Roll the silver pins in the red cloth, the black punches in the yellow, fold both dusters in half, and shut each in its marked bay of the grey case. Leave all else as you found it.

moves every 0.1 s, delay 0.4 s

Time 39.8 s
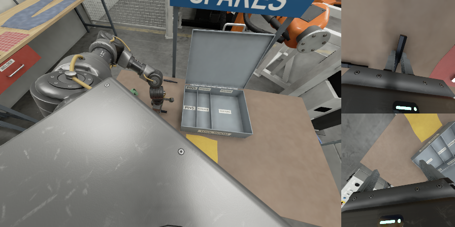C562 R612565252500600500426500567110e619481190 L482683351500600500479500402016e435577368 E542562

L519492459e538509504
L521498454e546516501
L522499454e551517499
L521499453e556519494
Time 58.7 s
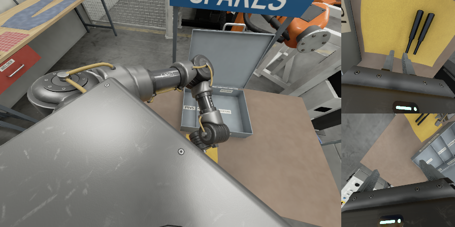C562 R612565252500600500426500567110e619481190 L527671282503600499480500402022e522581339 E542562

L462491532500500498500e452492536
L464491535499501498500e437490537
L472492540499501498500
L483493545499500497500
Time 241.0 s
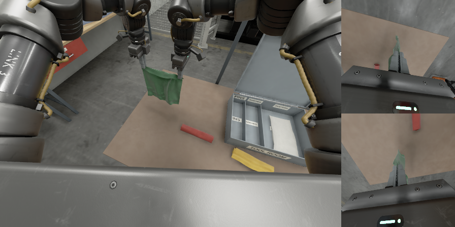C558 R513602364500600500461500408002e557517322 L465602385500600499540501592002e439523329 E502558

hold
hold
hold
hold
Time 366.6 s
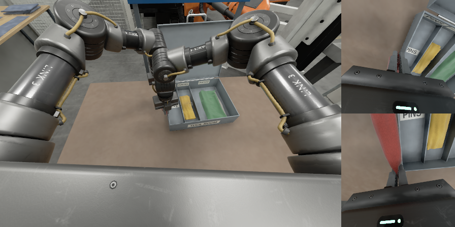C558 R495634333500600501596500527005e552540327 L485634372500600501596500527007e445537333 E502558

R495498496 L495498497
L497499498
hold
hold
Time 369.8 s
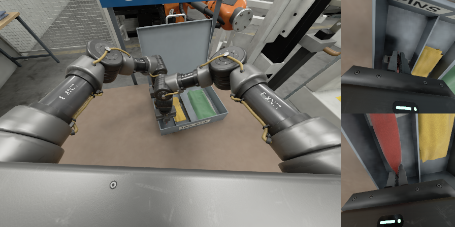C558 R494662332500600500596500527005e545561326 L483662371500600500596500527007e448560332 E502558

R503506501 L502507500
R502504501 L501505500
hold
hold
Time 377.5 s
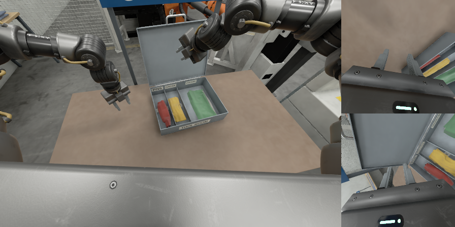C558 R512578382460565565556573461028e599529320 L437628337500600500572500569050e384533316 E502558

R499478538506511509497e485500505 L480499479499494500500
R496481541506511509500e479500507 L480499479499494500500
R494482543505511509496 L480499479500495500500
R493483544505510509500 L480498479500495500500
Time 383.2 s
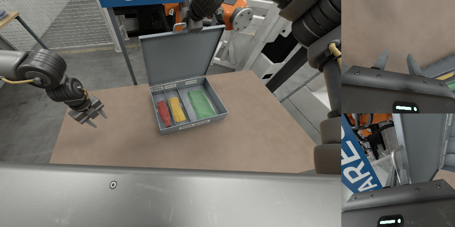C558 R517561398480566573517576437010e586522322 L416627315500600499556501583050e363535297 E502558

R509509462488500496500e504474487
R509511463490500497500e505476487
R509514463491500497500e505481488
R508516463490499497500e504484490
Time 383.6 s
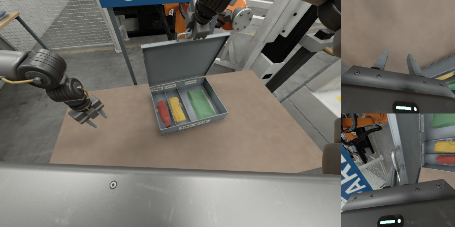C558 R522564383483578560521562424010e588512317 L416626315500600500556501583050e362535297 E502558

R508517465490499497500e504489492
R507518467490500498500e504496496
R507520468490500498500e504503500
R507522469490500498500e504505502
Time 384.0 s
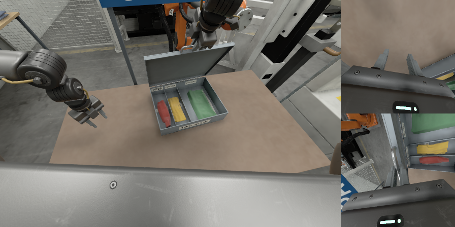C558 R526571369487586548523550417010e590504313 L416626315500600500556500583050e362535297 E502558

R506524471492500498500e504507503
R506524473494500498500e504510504
R504519480496500499500e502510504
R501509490e502505502
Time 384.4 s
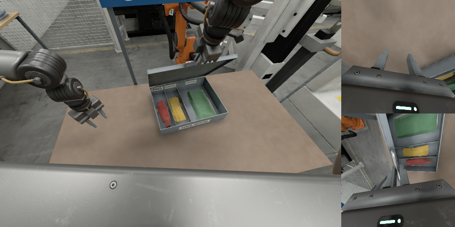C558 R529579355490593536525538411010e593503311 L416627315500600500556500583050e362535297 E502558

Re500502501
R498500500e499501501
R498500500499500501500e499501500
Re499501500
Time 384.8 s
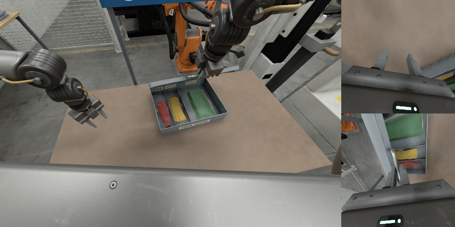C558 R532586347492595532526533409010e595506312 L416626315500600500556500583050e362535297 E502558

hold
R498506496499501501500
R500517488497501501500
R501526482495501500500e501515507
R501530480495500500500e500517508
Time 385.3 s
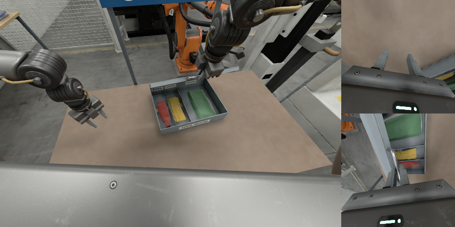C558 R532586347492595531526532409010e595506312 L416626315500600500556500583050e362535297 E502558

R501531480496500500500e501518508
R501532480496501500500e500520509
R501533481496501500500e499521509
R500534483496501501500e499524509
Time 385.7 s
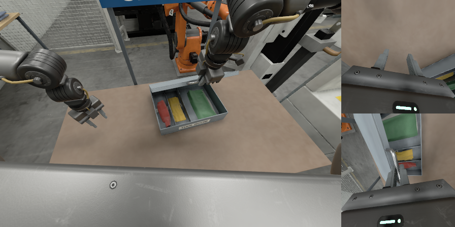C558 R533594341493596527526528407010e595510315 L415626315500600500556500583050e362535298 E502558

R499534484497501501500e498524509
R499535485498501501500e497528510
R499534487498501501500e497528509
R498533488e497528508
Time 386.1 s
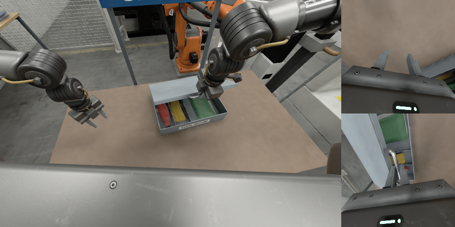C558 R536607332495597522527523406010e595518318 L416626315500600500556500583050e362535297 E502558

R497532490498501502500e497527506
R497531491e497524505
R497528493
R496527494
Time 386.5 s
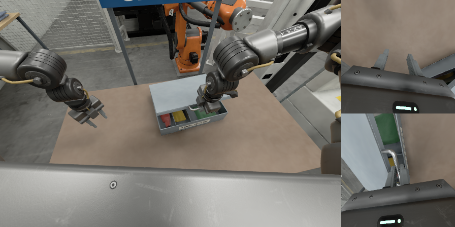C558 R537621326495598520527520406010e594529322 L416626315500600500556500583050e362535297 E502558

R496524495500501501500
R496521496
R495517497
R495515498500501502500
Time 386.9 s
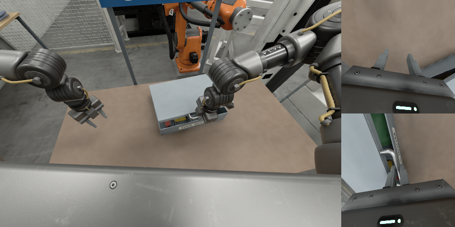C558 R538634323495598518527519406010e593538324 L416626315500600500556500583050e362535297 E502558

R495510498
R495505499
hold
hold
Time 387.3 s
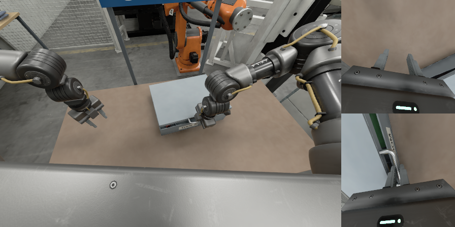C558 R539642321495598519527519406010e592546324 L416626315500600500556500583050e362535297 E502558

hold
R495501499
R495503499500502502500
R494505499
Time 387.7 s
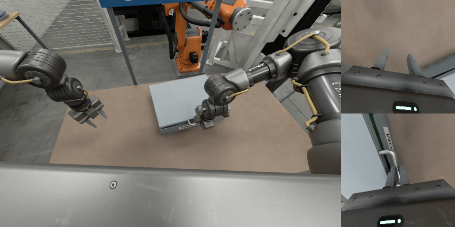C558 R539644321495598519527520406010e593547324 L416626315500600500556500583050e362535297 E502558

R494505499
R494505499
R494505499
R494505499
R494505499
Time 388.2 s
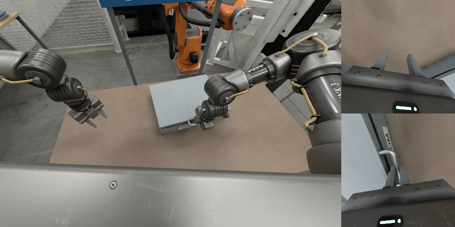C558 R538646321495598519526520406010e592549324 L415626315500600500556501583050e362535297 E502558

R494506499
R494506499
R499495499500500500500
hold
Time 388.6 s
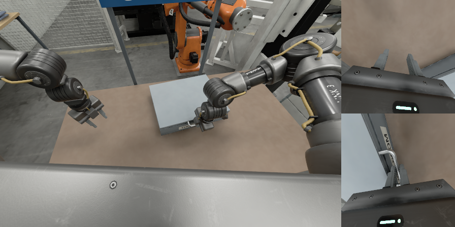C558 R538648321495598520526520406010e592551324 L415626315500600500556501583050e362535297 E502558

hold
hold
hold
hold
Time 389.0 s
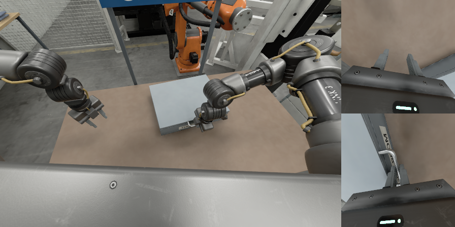C558 R539648321495598520527520406010e593551324 L416626315500600500556500583050e362535297 E502558

R499501499
R499502499
R499503499
R499503499
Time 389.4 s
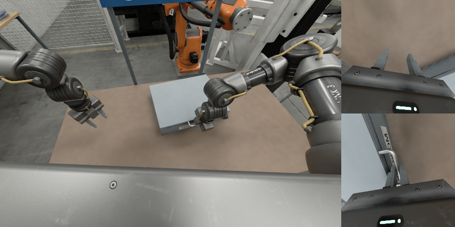C558 R539648321495598520527520406010e593551324 L416626315500600500556500583050e362535297 E502558

R499503499
R499503499
R499504499
R499505499
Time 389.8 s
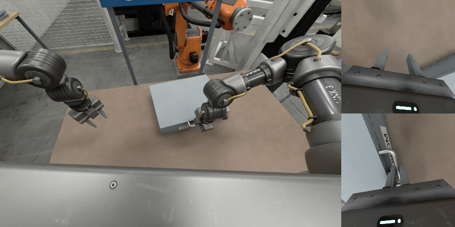C558 R539649321495598520527520406010e593552324 L416626315500600500556500583050e363535297 E502558

R499506499
R499507499
hold
hold
R499504499
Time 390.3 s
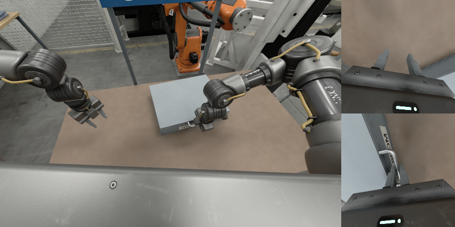C558 R539649321495598520527521406010e593552325 L416626315500600500556500583050e363535298 E502558

R499506500499501500513
hold
R499505500
hold
R500499500
R501495498
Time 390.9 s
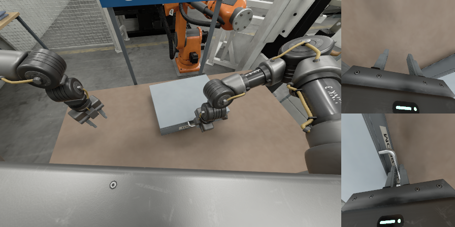C558 R539649321495598520527520406018e593552325 L416626315500600500556500583050e363535298 E502558

R501488497
R501481496
R501476495
R502472494
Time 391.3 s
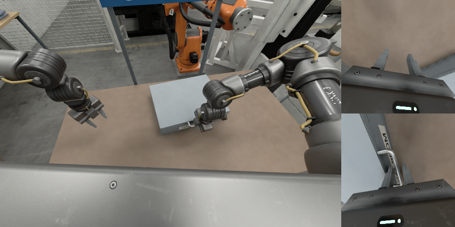C558 R539649321495598520526520406023e593552324 L416626315500600500556500583050e363535297 E502558

R502472495e499471498
R501482496
hold
hold
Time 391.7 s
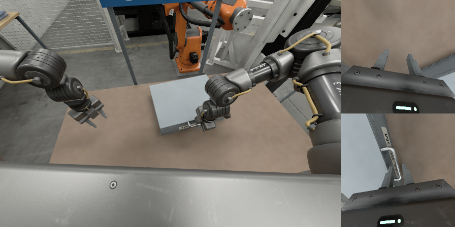C558 R539640319495598520526520406023e593544324 L416626315500600500556500583050e363535297 E502558

hold
hold
B500500499
B503500490
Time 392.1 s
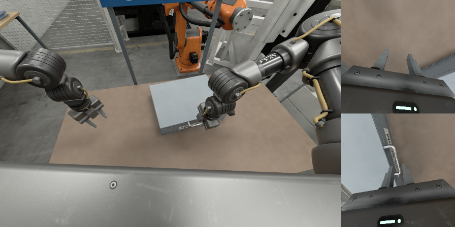C558 R539635318495598520526520406023e593539324 L416626315500600500556500583050e363535297 E502558

B508500473
B513499455
R503501502 L503500504 B517499441
B519499436
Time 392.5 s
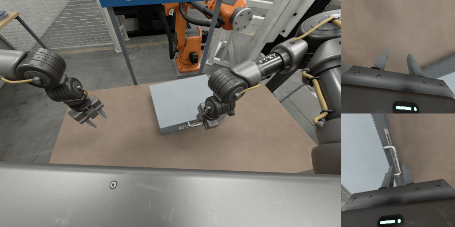C558 R540635318495598520526520406023e593539324 L416626315500600500556500583050e363535298 E502558

B518499438
B516499445
R499499498 B512499460
B506500479
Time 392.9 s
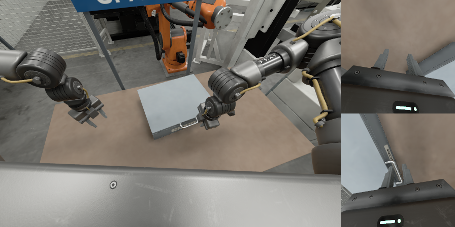C558 R540635317495598519526520406023e593539323 L416626315500600500556500583050e363535297 E502558

L499500498
R498499499 L498500497
hold
hold
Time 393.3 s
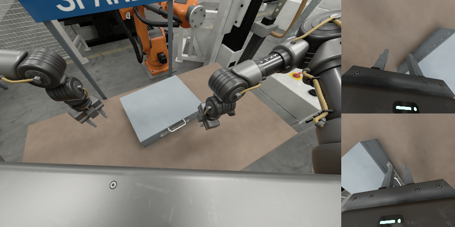C558 R539635318495598519526520406023e593539323 L416626315500600499556501583050e362535297 E502558

hold
hold
hold
hold
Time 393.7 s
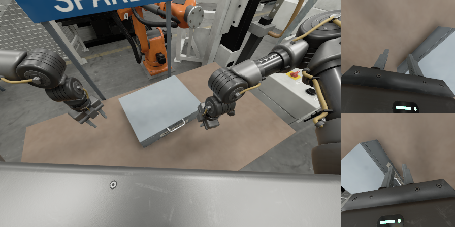C558 R540635318495598520526520406023e593539324 L416626315500600500556500583050e363535298 E502558

L503501516500493498500
L507502533499486496500
L509502542499483495500
L509501542499483494497
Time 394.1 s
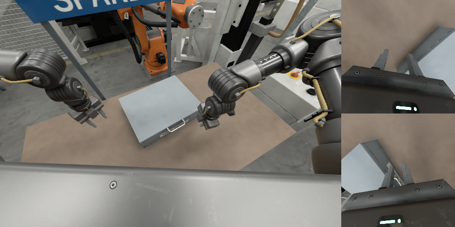C558 R539635318495598520526520406023e593539324 L416626315500600500556500583050e363535297 E502558

L508501540500483494500
L507501539500483495500e511501512
L507501540500483495500
L509502541500483495500
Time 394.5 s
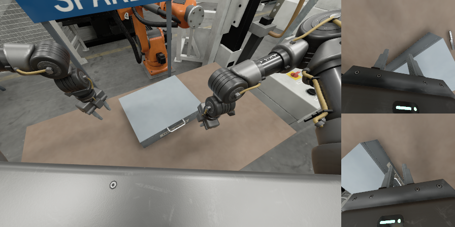C558 R539635318495598520526520406023e593539324 L419627330507600498536499593050e366537301 E502558

L509502541500483495500
L508502542500483494500
L508501541500483494497
L508502540500483495500
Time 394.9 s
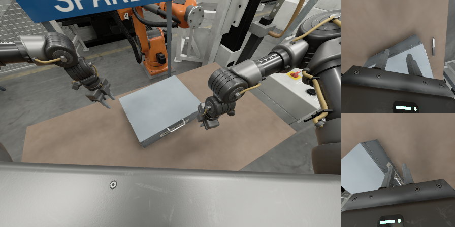C558 R539635318495598520526520406023e593539324 L422628347515599500512498599047e371538307 E502558

L507504540500484495500e518507515
L506509541500484495500e521509516
L505514542501486495500
L503518543502488495500
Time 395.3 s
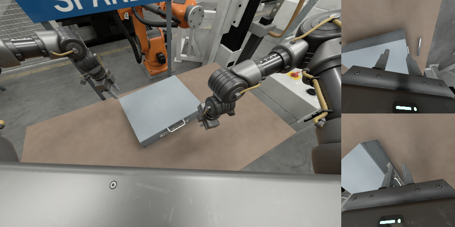C558 R540635318495598520526520406023e593539324 L426628365522597504487499599044e378541313 E502558

L502521542503489495500
L501521538503490495497
L501514524502494497497
hold
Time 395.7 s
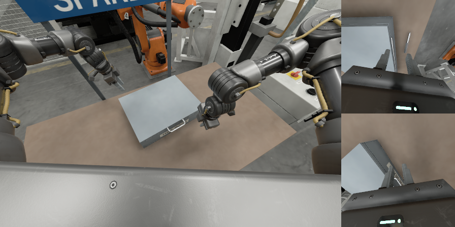C558 R539635318495598520526520406023e593538324 L428633382528596509467501594044e388547320 E502558

hold
L499499499
hold
hold
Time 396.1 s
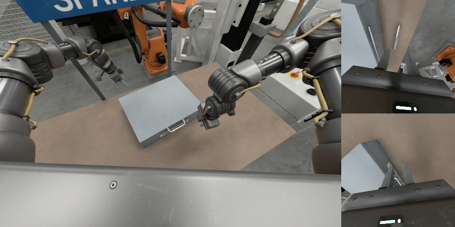C558 R539635318495598520526520406023e593538323 L428640393532594514458501591041e395553324 E502558

hold
L501512502500500500515
L503524504500499501500
L506530505
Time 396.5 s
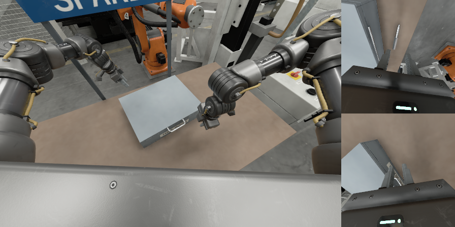C558 R539635318495598520526520406023e593539324 L428639393531594514458500591041e395553324 E502558

L508529505
L509528504
L509526504
L508524504
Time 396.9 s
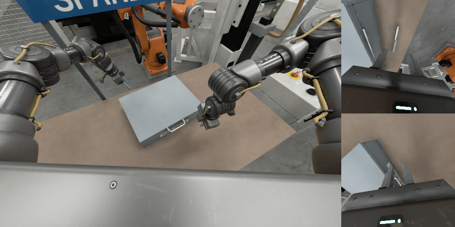C558 R539635318495598520526520406023e593539324 L429647394531594514458500591056e400559326 E502558

L507522503
L506519503
L505516503
L504513502
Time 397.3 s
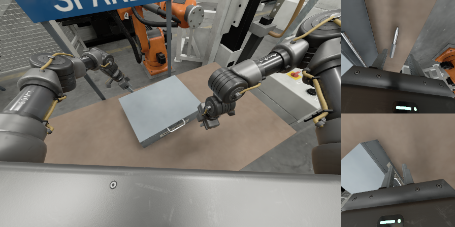C558 R539635318495598520526520406023e593539324 L433658396531594514458500591056e408567328 E502558

L504510502
L502507501
L502504501
hold
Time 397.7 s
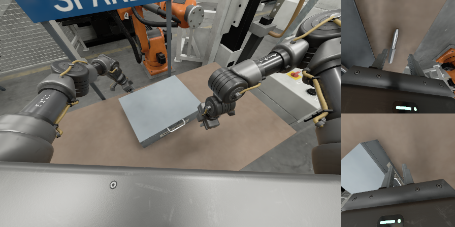C558 R539635318495598520526520406023e593538324 L435666397531594514458500591056e416573328 E502558

hold
L500500500
hold
L500500500500500500490
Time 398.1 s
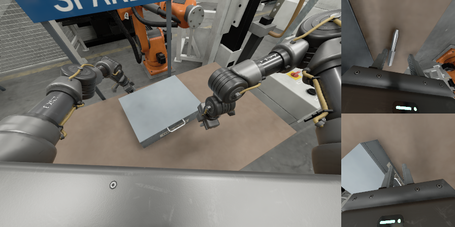C558 R539635318495598520526520406023e593538324 L436668398531594514458500591056e419576328 E502558

hold
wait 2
L500500499500500500490
hold
hold
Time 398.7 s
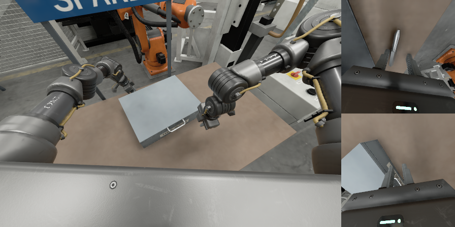C558 R539635318495598520526520406023e593539324 L436668398530594514458500591046e419576328 E502558

hold
L500500500500500500490
hold
hold
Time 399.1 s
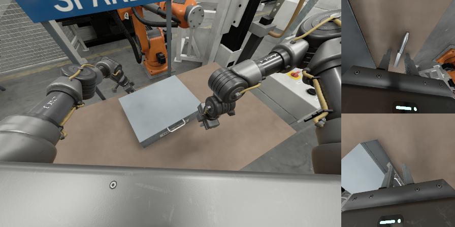C558 R539635318495598520526520406023e593539324 L436668397531594514458500591036e418576328 E502558

hold
L500500500500500500492
hold
hold
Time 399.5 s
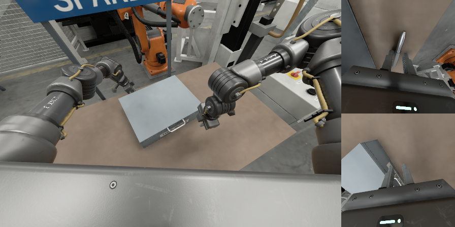C558 R539635318495598520526520406023e593539324 L436668398531594514458500591026e419576328 E502558

hold
L501500500500500500482
hold
hold
